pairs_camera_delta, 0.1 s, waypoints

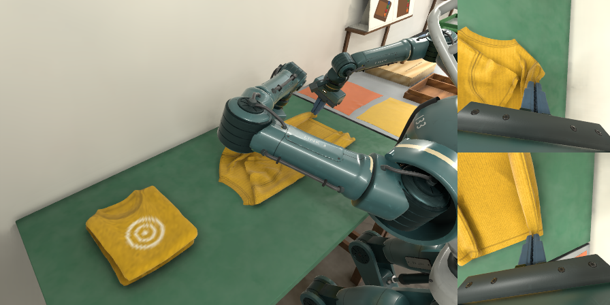R 322 -155 1138, -20 59 78, -62 -70 36, 2. L 61 -65 921, -48 62 62, -45 -78 43, 3. Base. Camera 638, -1 -79 -62

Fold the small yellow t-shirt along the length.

R: position x=+6 y=+5 z=-4 rotation rx=+1.5 ry=-0.9 rz=+1.0 | L: position x=+10 y=+10 z=-5 rotation rx=+1.5 ry=-2.0 rz=-1.2 grip=+1 | base forward=+0 left=+0 turn_left=+0.0
